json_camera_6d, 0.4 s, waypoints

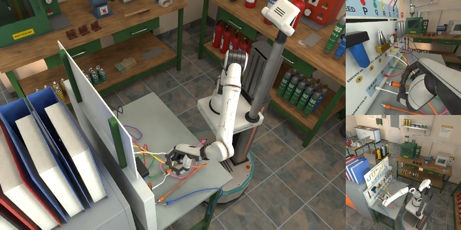R -2 269 1355, -48 78 39, -59 -62 52, 0, tips 28 58 156, 32 78 157, 9 64 89, -15 61 79, -31 59 72. Base. Camera 1409, 1 -64 -77
{"arm": {"position": [-0.002, 0.269, 1.355], "rotation": [-0.649, -0.013, -0.760, -0.591, -0.620, 0.516], "gripper": 0.000, "thumb": [0.028, 0.058, 0.156], "index": [0.032, 0.078, 0.157], "middle": [0.009, 0.064, 0.089], "ring": [-0.015, 0.061, 0.079], "little": [-0.031, 0.059, 0.072]}, "base": [0.000, 0.000, 0.000]}

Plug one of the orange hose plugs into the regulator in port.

{"arm": {"position": [-0.076, 0.222, 1.384], "rotation": [-0.641, -0.030, -0.767, -0.583, -0.631, 0.512], "gripper": 0.000, "thumb": [0.027, 0.074, 0.147], "index": [0.028, 0.064, 0.149], "middle": [0.009, 0.064, 0.089], "ring": [-0.015, 0.062, 0.079], "little": [-0.030, 0.059, 0.072]}, "base": [0.000, 0.000, 0.000]}
